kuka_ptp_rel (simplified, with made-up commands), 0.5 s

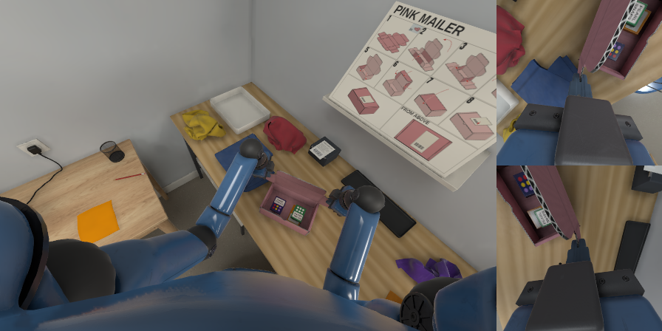R joints 18 -8 127 10 -99 -71, 428 -286 183, 35 7 -93, 79 -56 25, 2. L joints -24 17 95 11 -95 -76, 534 -36 182, 19 -30 -94, -95 19 -25, 2. Torso joints 775. Base. Camera 102 6 888, 55 5 -83, 9 -100 0

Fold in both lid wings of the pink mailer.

R: PTP_REL {A1 -8.74, A2 -5.40, A3 3.08, A4 -9.18, A5 7.47, A6 49.56}
R: GRIP(0.0)
L: PTP_REL {A1 -4.84, A2 -5.46, A3 6.16, A4 -7.09, A5 4.93, A6 46.95}
L: GRIP(1.4)
